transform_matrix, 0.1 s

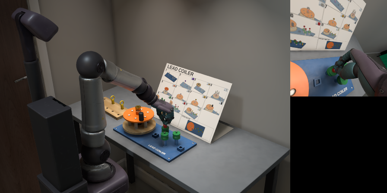R 465 22 906, 2 0 -100, 77 -64 1, 0, tips 15 45 123, 24 50 125, 7 50 124, -10 41 57, -22 41 52. Base. Camera -529 -981 1733, 59 68 -44, 74 -67 -5
matrix: 0.636 0.772 0.016 0.465 0.772 -0.636 0.005 0.022 0.014 0.009 -1.000 0.906; gripper: 0.000; thumb: 0.015 0.045 0.123; index: 0.024 0.050 0.125; middle: 0.007 0.050 0.124; ring: -0.010 0.041 0.057; little: -0.022 0.041 0.052
base: 0.000 0.000 0.000

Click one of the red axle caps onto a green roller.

matrix: 0.638 0.770 0.006 0.465 0.770 -0.638 0.000 0.020 0.004 0.005 -1.000 0.908; thumb: 0.017 0.059 0.117; index: 0.022 0.043 0.122; middle: 0.006 0.045 0.121; little: -0.021 0.041 0.051
